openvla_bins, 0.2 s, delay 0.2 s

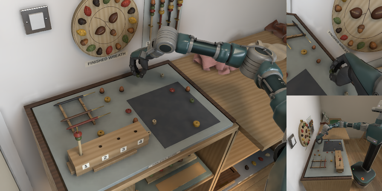R -18 -90 1120, -6 74 67, -75 -48 47, 10, tips 15 33 124, 24 60 126, 6 56 125, -10 41 57, -22 41 52. Base. Camera 785, 5 -74 -67

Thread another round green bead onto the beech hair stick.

115 137 95 128 124 125 0 129 128 128 128 128 128 128 128 128 128 128 128 128 129 127 128 128 128
